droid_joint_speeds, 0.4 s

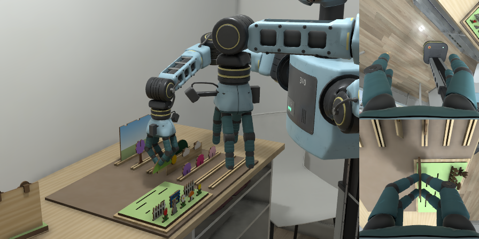R joints 102 53 -114 107 -87 75 91, 459 -223 109, 0 0 -100, -78 62 0, 0, tips 18 -5 130, 19 8 130, -19 8 130, -19 -5 130. L joints 0 124 20 118 -51 89 -56, 363 305 335, 0 0 -100, 0 -100 0, 112, tips 19 66 131, 19 -66 131, -19 -66 131, -19 66 131. Torso joints 743. Base. Camera 569 1188 676, -11 -95 -30, -99 12 -1

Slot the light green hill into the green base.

[-0.19, -0.20, -0.02, -0.12, -0.12, -0.15, 0.11, 1.00, 0.000, -0.002, 0.002, 0.000, 0.000, 0.000, 0.000, 0.000, 0.000, 0.000, 0.000, 0.000, 0.01, 0.00, 0.00, 0.00, 0.00, 0.00, 0.00, 0.00, 0.000, 0.000, 0.000, 0.000, 0.000, 0.000, 0.000, 0.000, 0.000, 0.000, 0.000, 0.000, 0.000, 0.000, 0.000, 0.000]
